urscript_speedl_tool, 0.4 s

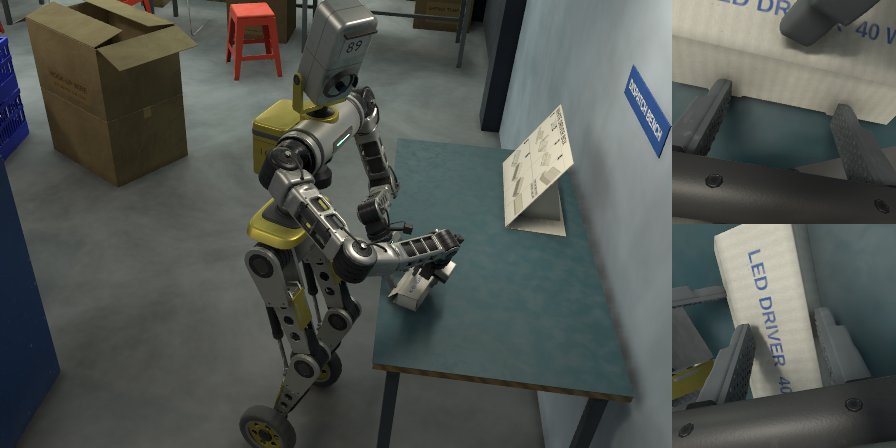R 306 1205 1452, -8 89 44, 83 30 -46, 46. L 239 1231 1487, 45 86 -25, -48 0 -88, 76. Base. Camera 1257, 3 58 81, 100 -5 0

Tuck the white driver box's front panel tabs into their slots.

speedl(in_tool([0.000, 0.000, 0.000, 0.00, 0.00, 0.00]), a=5) # right
rq_move(149) # right
speedl(in_tool([0.025, 0.001, 0.018, 0.00, -0.02, 0.00]), a=5) # left
rq_move(79) # left
set_base([0.000, 0.000, 0.000])
